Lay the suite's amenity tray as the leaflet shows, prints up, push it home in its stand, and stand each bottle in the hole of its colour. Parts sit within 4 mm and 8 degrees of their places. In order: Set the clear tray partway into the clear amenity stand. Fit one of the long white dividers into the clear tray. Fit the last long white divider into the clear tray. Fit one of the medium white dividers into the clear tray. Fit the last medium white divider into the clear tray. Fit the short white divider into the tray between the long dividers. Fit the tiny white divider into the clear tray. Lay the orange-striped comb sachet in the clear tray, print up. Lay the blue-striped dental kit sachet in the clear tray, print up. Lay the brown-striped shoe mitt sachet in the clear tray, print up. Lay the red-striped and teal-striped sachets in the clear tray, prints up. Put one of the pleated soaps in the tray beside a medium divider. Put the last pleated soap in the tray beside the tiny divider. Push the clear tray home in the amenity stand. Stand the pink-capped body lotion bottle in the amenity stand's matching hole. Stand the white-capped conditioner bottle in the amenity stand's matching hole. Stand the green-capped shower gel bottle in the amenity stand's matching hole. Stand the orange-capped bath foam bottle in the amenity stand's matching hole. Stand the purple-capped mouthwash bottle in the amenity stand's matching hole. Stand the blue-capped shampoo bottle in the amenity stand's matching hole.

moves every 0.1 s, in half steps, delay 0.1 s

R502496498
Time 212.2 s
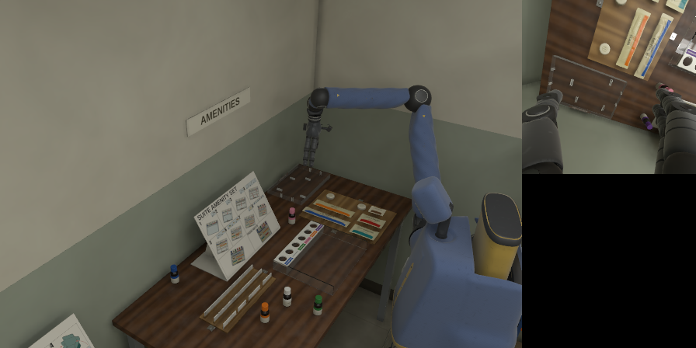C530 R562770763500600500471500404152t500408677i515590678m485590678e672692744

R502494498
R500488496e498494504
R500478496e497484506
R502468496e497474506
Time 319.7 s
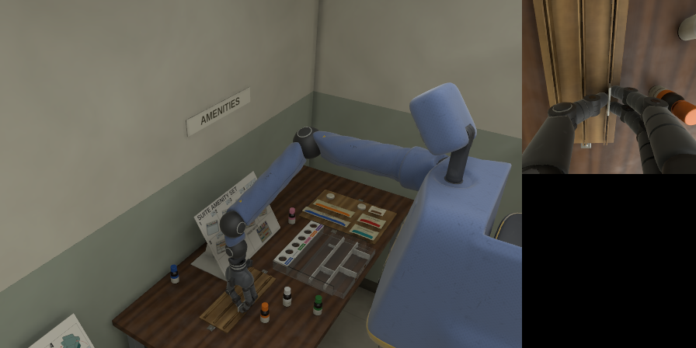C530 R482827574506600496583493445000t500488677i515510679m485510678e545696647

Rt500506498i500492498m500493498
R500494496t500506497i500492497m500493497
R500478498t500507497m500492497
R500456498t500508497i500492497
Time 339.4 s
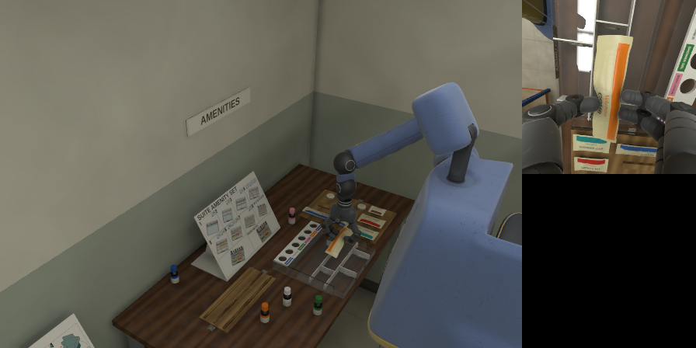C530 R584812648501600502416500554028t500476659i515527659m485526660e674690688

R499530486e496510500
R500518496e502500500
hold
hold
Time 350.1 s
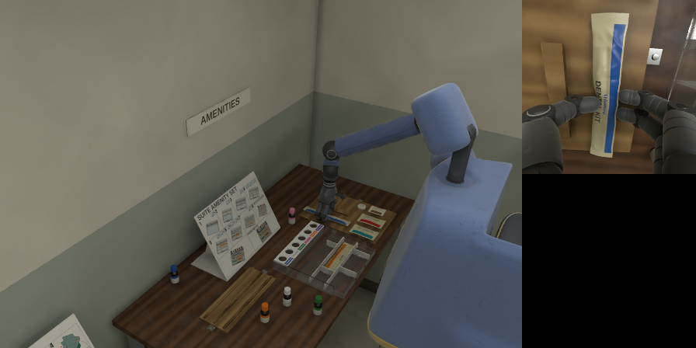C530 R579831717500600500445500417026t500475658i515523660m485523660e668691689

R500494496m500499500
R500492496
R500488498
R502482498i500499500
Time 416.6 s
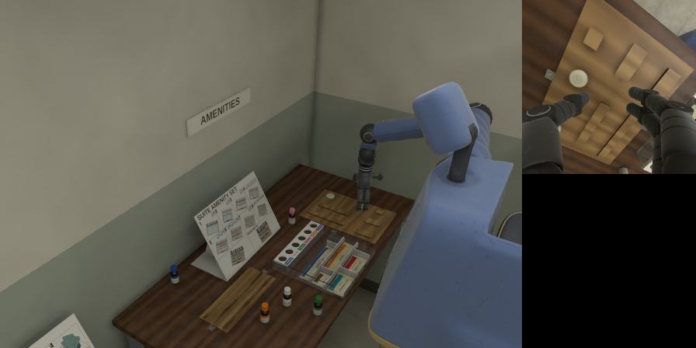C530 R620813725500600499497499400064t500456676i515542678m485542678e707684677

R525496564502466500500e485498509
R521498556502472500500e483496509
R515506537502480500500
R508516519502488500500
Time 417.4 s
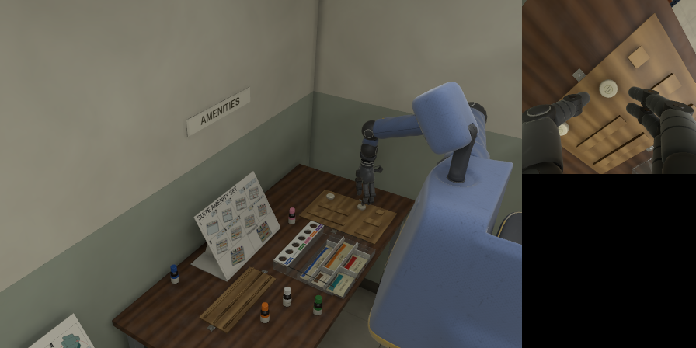C530 R624816738500600500521500402064t500456676i515542678m485542678e703684679

hold
hold
R500516500t500505500i500495500m500495500
R502536502
R502544502t500505500i500495500m500495500
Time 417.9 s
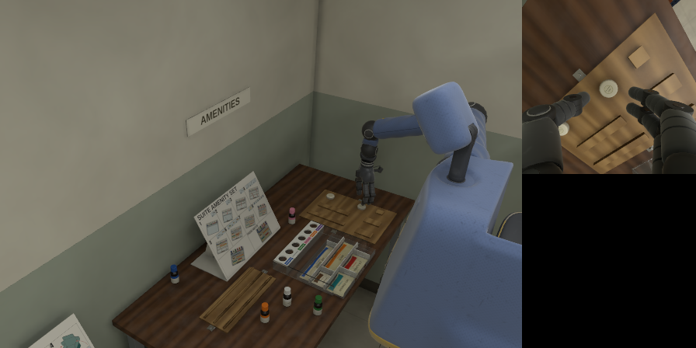C530 R624817738500600500520500402062t500457676i515541678m485541678e703685679

R502540500502500500500t500505500i500495500m500495500
R502532500t500505500i500495500m500495500
R502522496t500505500i500495500m500495500
R500510496t500505500i500495500m500495500
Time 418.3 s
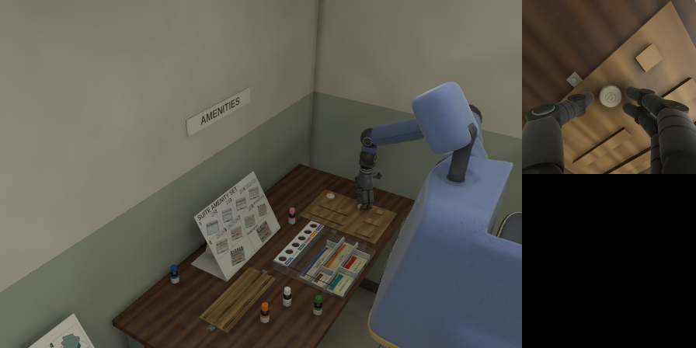C530 R625827739500600500520500402047t500464677i515534678m485534678e699687680

Rt500505500i500495500m500496500
R500500498t500505500m500496500
Rt500505500i500495500m500496500
Rt500505500m500496500
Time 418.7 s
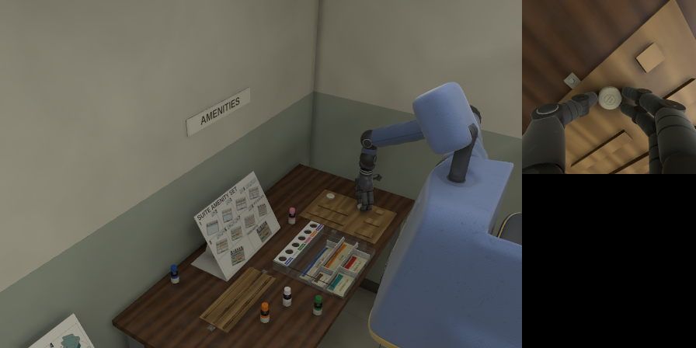C530 R625828739500600500520500402037t500470677i515531678m485530678e699687680

Rt500500501i500495500m500501500
Rt500502500i500499500m500499500
Rt500505498i500496499m500496499
Rt500509497i500494498m500493498
Rt500510497i500493498m500492498
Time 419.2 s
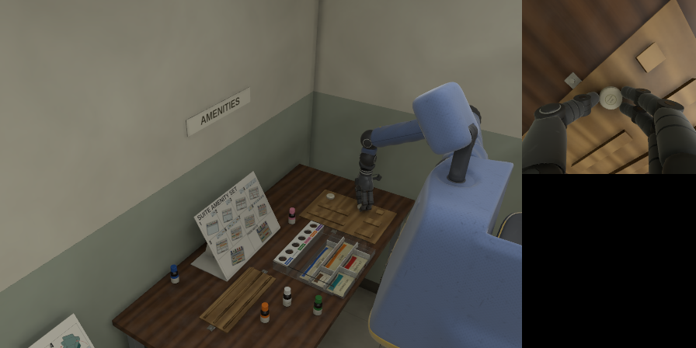C530 R625828739500600500520500402035t500472677i515529678m485530678e699687680

R500496498i500492498
R500476498
R501450494
R498426478500496500500
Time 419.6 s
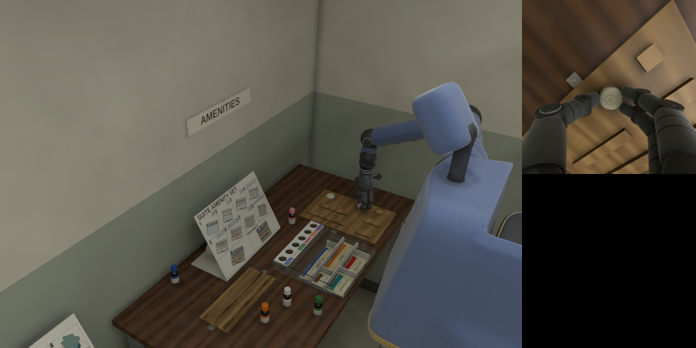C530 R625824739500600501520500402033t500473676i515529678m485529677e701686680

R493418459500490500500
R490444429500482500500
R484476402500474498500
R484496388498472498500
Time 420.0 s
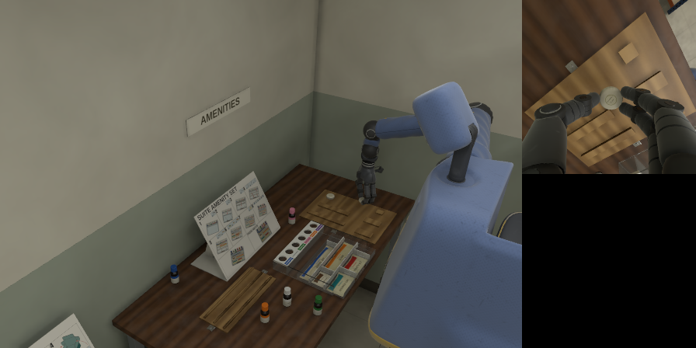C530 R623812725500600502532501405033t500473676i515529678m485529677e709684676

R482500386498470500500
R484500388498470500500
R484498388498472500500
R484498386498472500500
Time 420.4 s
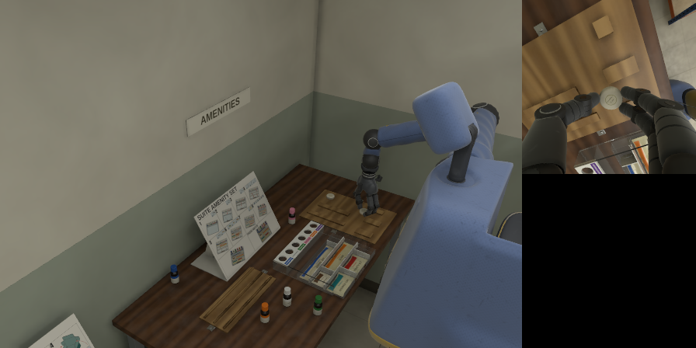C530 R619813705501600502550501413033t500473676i515529678m485529677e713683674

R486498386498472500500
R486498386498472500500
R484498388498472500500
R482498388496470500500
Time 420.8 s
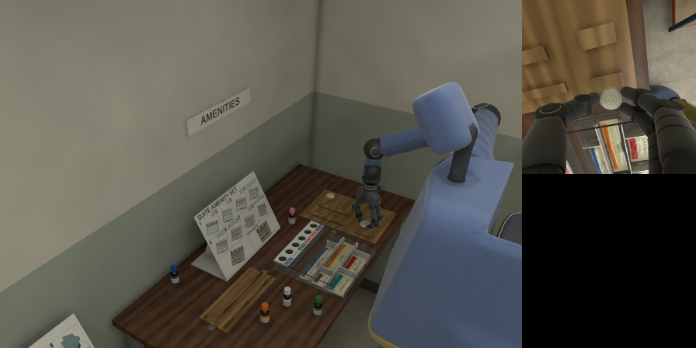C530 R616813681500600502567501426033t500473676i515529678m485529677e714683674

R483498390496470500500
R485498398498474500500
R489502413498478500500e481504512
R493512441498486500500e483502511
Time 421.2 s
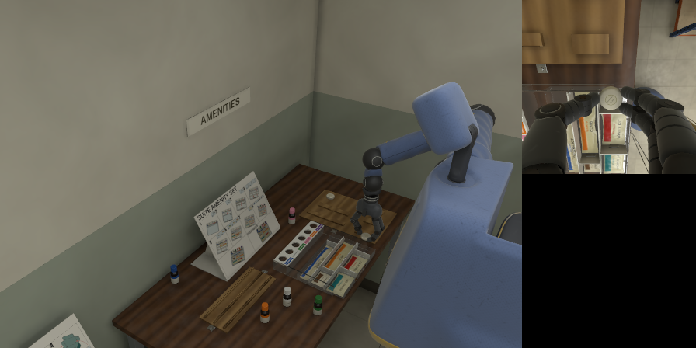C530 R613813659500600501581500441033t500473676i515529678m485529677e710685676

R495520469e487504507
R499516488500498500500e496502504
hold
hold
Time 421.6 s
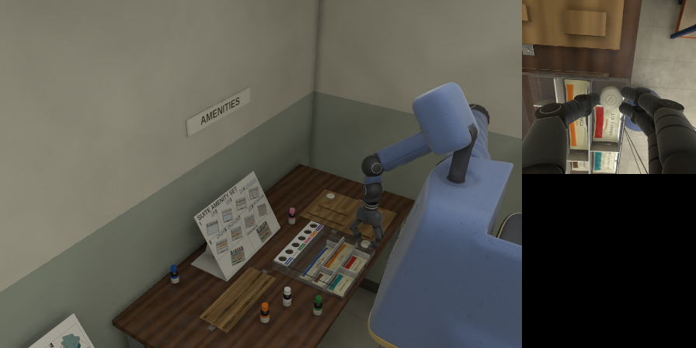C530 R612817654500600501583500445033t500473676i515529678m485529677e706686678

hold
R500508498498500502500
R498518498
R500522498
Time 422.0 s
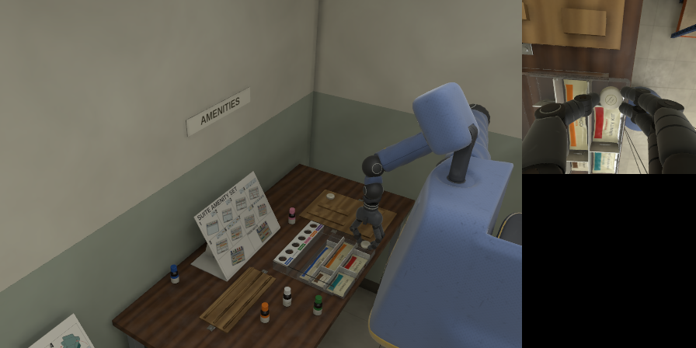C530 R612819654500600500583500445033t500473676i515529678m485529677e706686678

R500518498
R500510498
R500500496500500500500
R500496496
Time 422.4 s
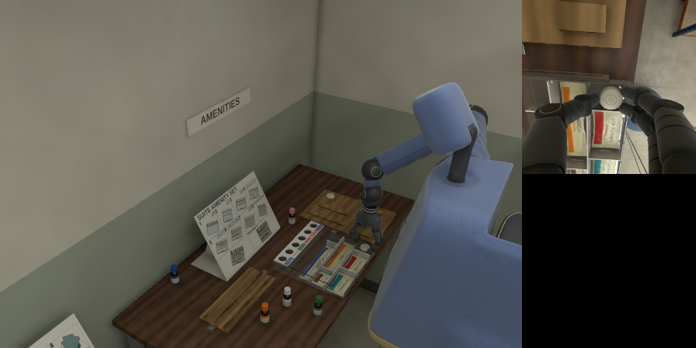C530 R612822654500600500583500445033t500473676i515529678m485529677e705687678

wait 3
Rt500504498i500496499m500496499
Rt500501500i500499500m500499500
Rt500499500i500502500m500502500
Rt500498500i500503500m500503500
Rt500498500i500503500m500503500
hold
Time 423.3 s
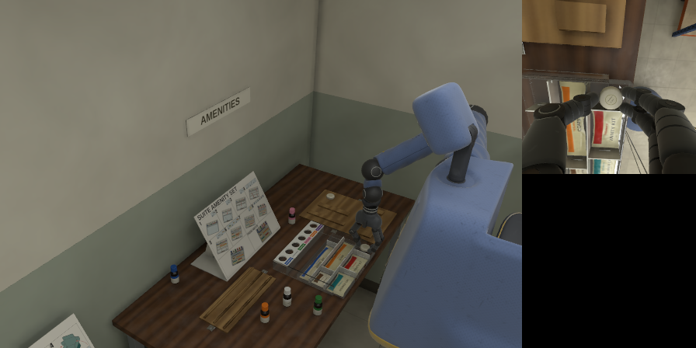C530 R612822654500600500583500445038t500471676i515531678m485531678e705687678

Rt500497500i500499500m500499500
Rt500497500i500499500m500499500
hold
hold
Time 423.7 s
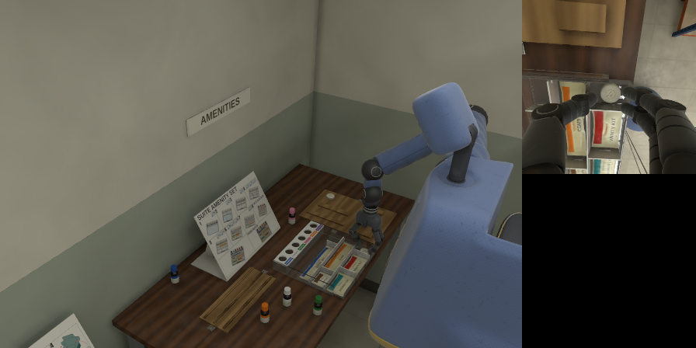C530 R612822654500600500583500445041t500468677i515531678m485531678e705687678

R500486498
R500468498
R500456496
R500460496
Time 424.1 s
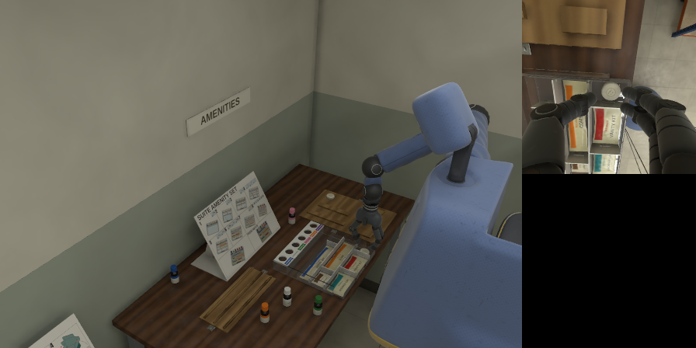C530 R612817654500600500583500445041t500467677i515531678m485531678e707686677

R500472498m500501500
R500486498
hold
hold
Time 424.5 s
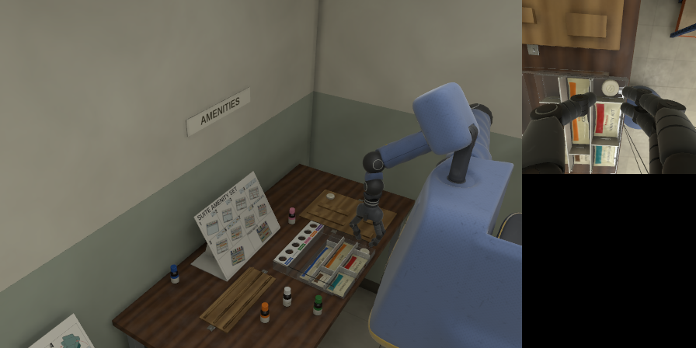C530 R612813654500600500583500445042t500467677i515531678m485532678e708685677

hold
R494496524t500491500i500509500m500508500
R490496551t500489500i500511500m500511500
R483498579
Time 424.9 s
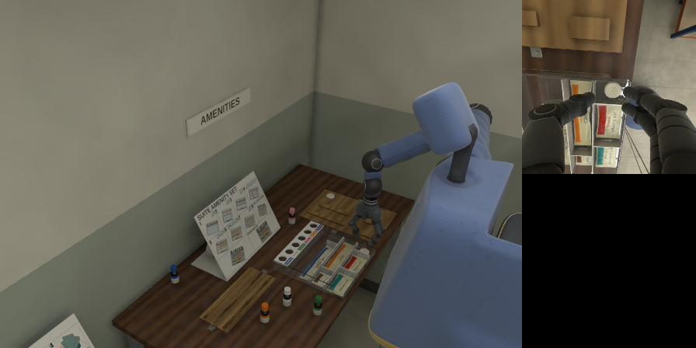C530 R611813659500600499583500445055t500461677i515538678m485538678e707685677

R480498595i500505500
R477496602t500498500
R477496602
R477496600
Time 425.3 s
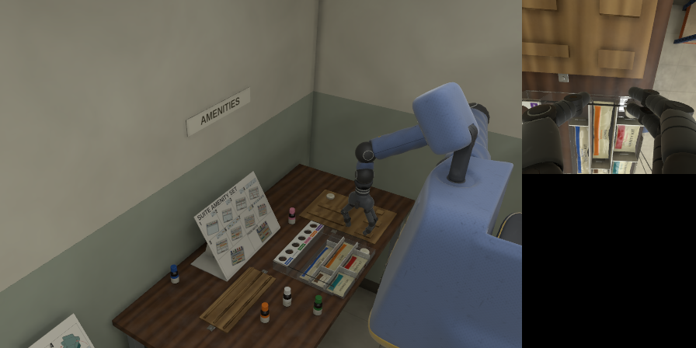C530 R606813681500600499583499445063t500456676i515542678m485542678e704685678

R479498601
R477496602e462498517
R479496601
R477496600504498500500
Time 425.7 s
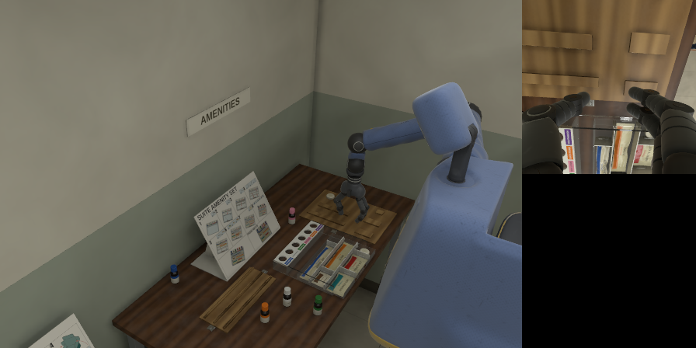C530 R601813703500600498583499445064t500456676i515542678m485542678e697685681

R479498601
R477496602
R477496602
R477496602
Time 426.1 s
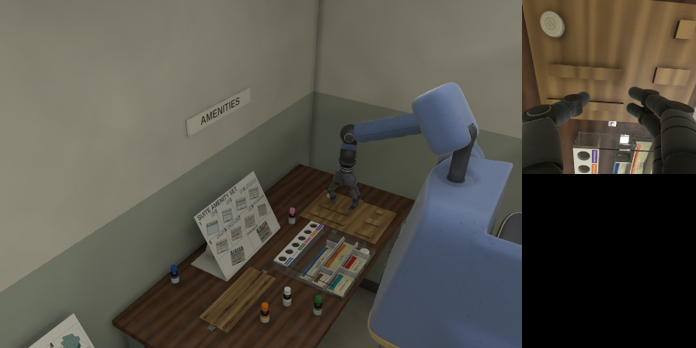C530 R597813723500600499584499445064t500456676i515542678m485542678e690685684

R477496600e432504518
R477496600e426504518
R477494598e420508517
R480496593e416508515
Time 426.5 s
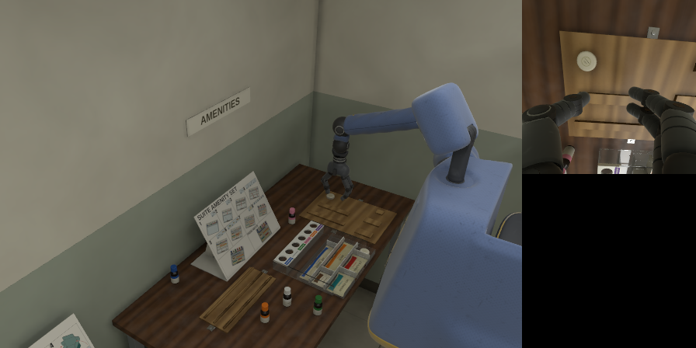C530 R591813748500600498584499445064t500456676i515542678m485542678e672687688

R483498577e423510511
R490508549504500498500
R496518524
R499512506
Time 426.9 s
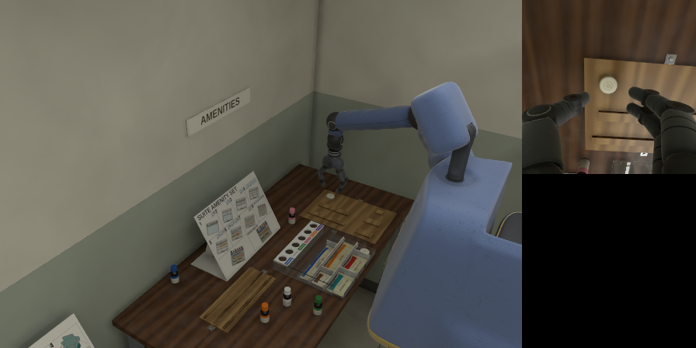C530 R588815760500600499584499445064t500456676i515542678m485542678e662687690

R500502498
hold
hold
R500514500t500505500i500495500m500495500
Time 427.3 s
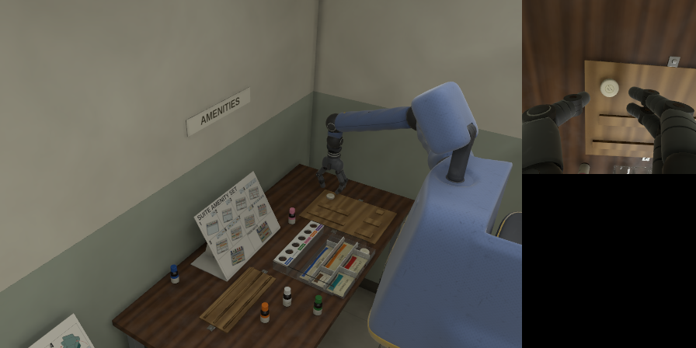C530 R588816761500600500584500445064t500456676i515542678m485542678e660688690

R502534502
R502542500t500505500
R502538498502500500500t500505500i500495500m500496500
R502528498t500505500i500495500m500496500
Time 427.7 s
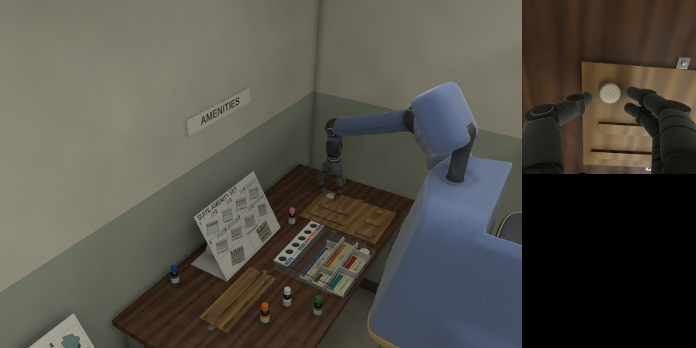C530 R588824762500600500584499445054t500461677i515538678m485538678e658691690

R502520496t500505500i500495500m500496500
R500508496t500505500i500495500m500496500
Rt500505500i500496500m500496500
Rt500505500i500496500m500496500
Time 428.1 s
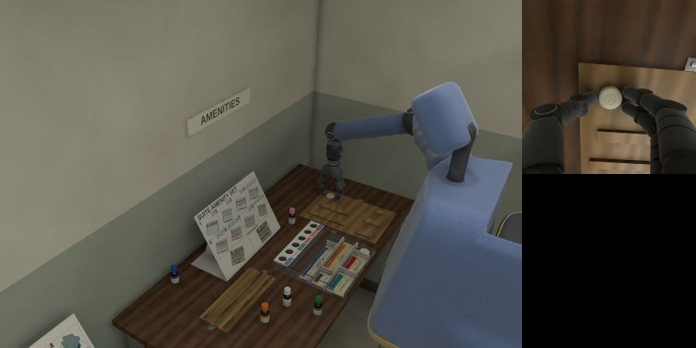C530 R588828762500600500584500445042t500468677i515531678m485533678e657694690

Rt500505500i500496500m500496500
Rt500505500i500496500m500496500
Rt500502500i500501500m500496500
R502500496500500500500t500500499m500496501
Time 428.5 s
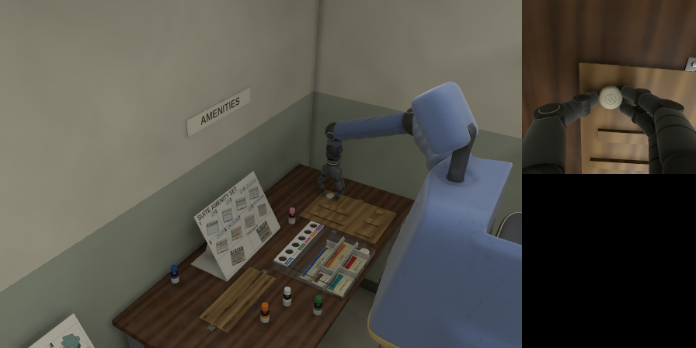C530 R588828762500600501584500445036t500471677i515529678m485529678e657694690

Rm500496500
Rt500504499i500497500m500499500
Rt500509498i500494499m500497499
Rt500512497i500492498m500495498
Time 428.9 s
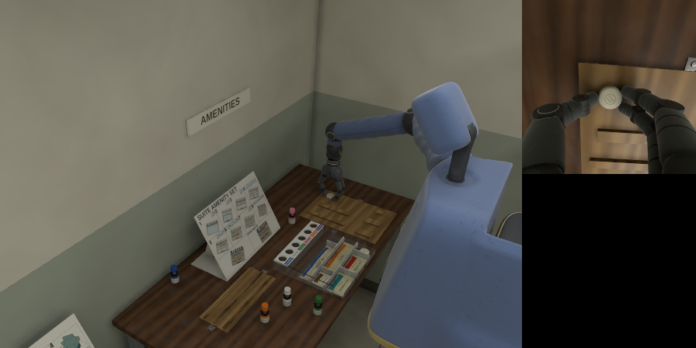C530 R588828762500600500584500445035t500471676i515529678m485528678e657694690

hold
Rm500494498
Rt500509498
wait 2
R502478496
R503454494
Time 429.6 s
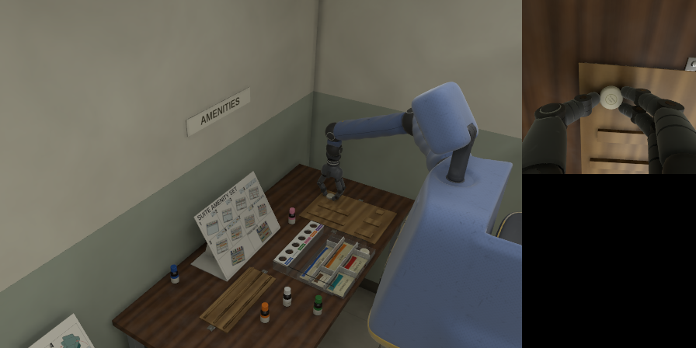C530 R588828762500600500584500445033t500473676i515529678m485528677e657693690

R499426484
R499416468
R497440438
R494474407
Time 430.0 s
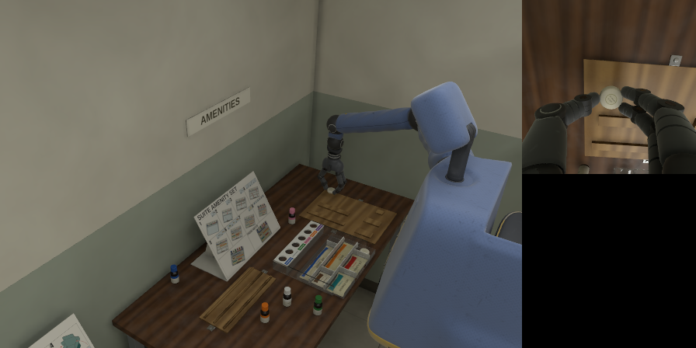C530 R588814757500600501584501445033t500473676i515529678m485528677e667687689

R495494393e537496495
R495498393e533496495
R493498393e533502493
R493500391e527502494
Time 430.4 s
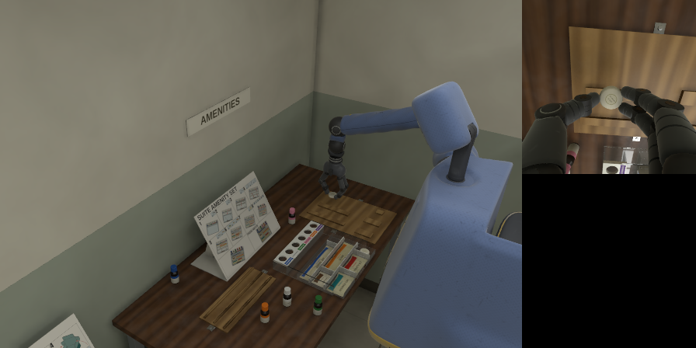C530 R587812736500600502584501445033t500473676i515529678m485528677e677686687

R493498393
R493498393
R495500391
R493498393
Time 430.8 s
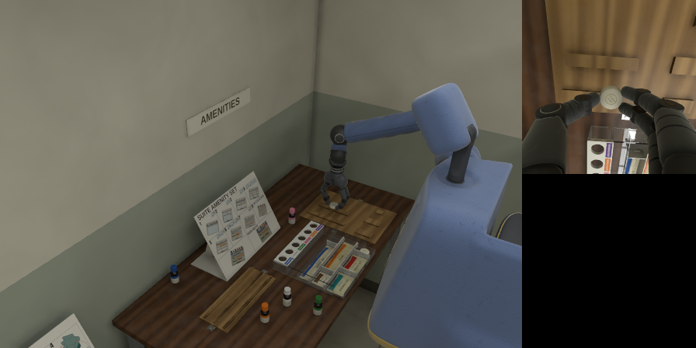C530 R586813714500600502584501445033t500473676i515529678m485528677e682686686

R493498391
R493498393
R493498393498502502500e498500500
R493498395
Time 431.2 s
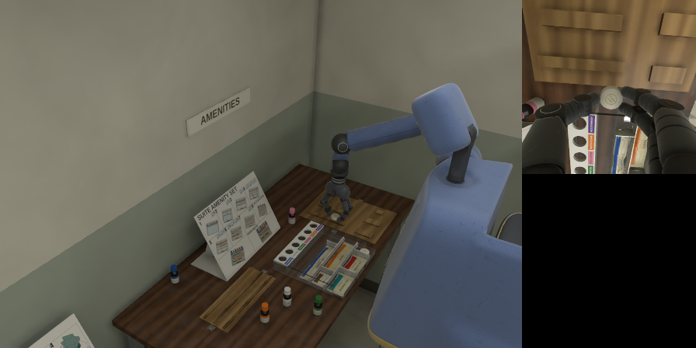C530 R585813694500600502584501445033t500473676i515529678m485528677e684687686

R494500405498500500500
R495504419
R496512448
R500520474
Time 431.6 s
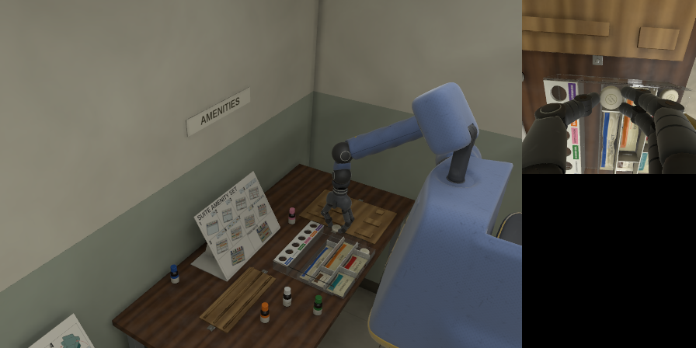C530 R583814673500600502583501445033t500473676i515529678m485528677e681688686

R501514490
hold
hold
hold
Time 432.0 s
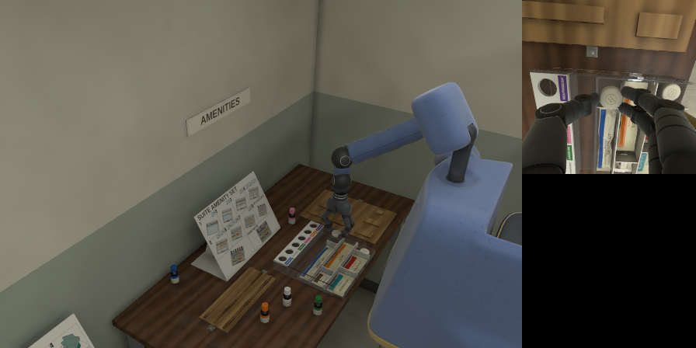C530 R583817672500600501583500445033t500473676i515529678m485528677e680689686

R498506496498500500500
R494516495
R496518496
R498516498
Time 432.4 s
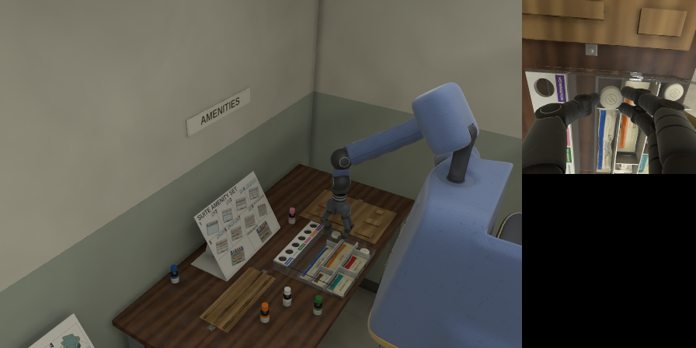C530 R582819671500600500583500445033t500473676i515529678m485528677e679689687

R500508498
hold
hold
hold
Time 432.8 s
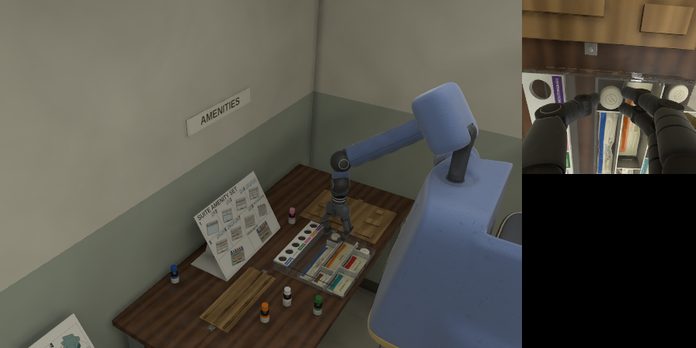C530 R582821671500600500583500445033t500473676i515529678m485528677e679690687

hold
R500498498500502500500t500506498i500494499m500495499
Rt500502500i500498500m500498500
R500496496500500500500t500499500i500501500m500501500
Rt500498500i500502500m500502500
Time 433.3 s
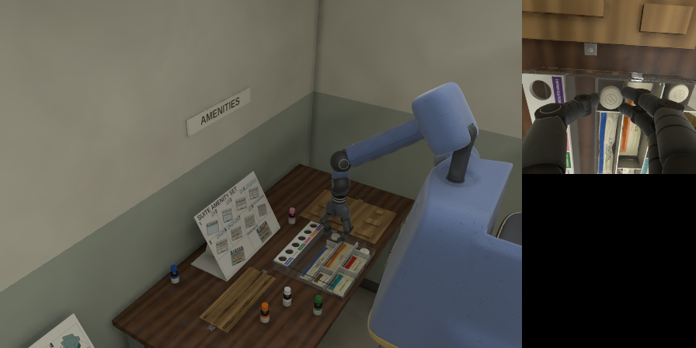C530 R582821672500600500583500444033t500473677i515529678m485528677e679690687

Rt500498500i500504500m500503500
Ri500503500
Ri500503500
hold
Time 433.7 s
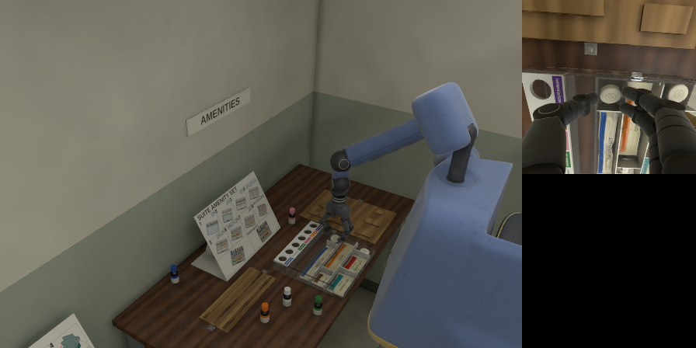C530 R582821671500600500583500445038t500470677i515531677m485530677e679690687

R500498498i500502501
hold
R500496498
R500480498i500502500m500499500
R500462496
R500458496t500497500i500499500
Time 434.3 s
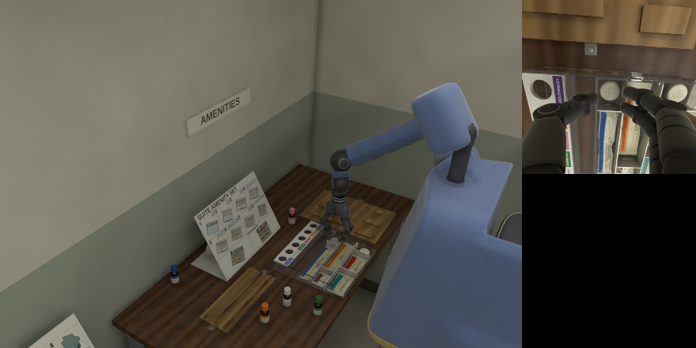C530 R582819672500600500583500444040t500470677i515534678m485531677e680689686

R500466496i500497500m500500501
R500480498
R500492498i500499500m500501500
hold
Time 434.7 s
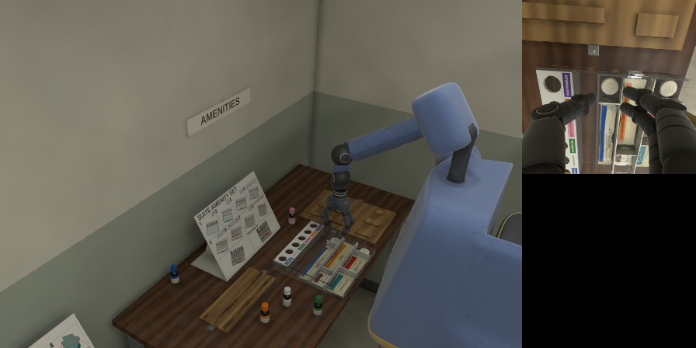C530 R582813671500600500583500444041t500467677i515532678m485531678e681688686

hold
R511498471e504498498
R519498439e510494499
R529498414
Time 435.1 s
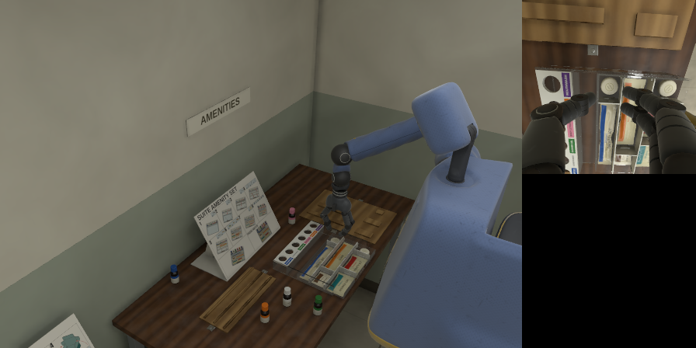C530 R583813670500600500583500444042t500467677i515532678m485531678e681688686

R533498398
R535500393
R535500393
R535500393
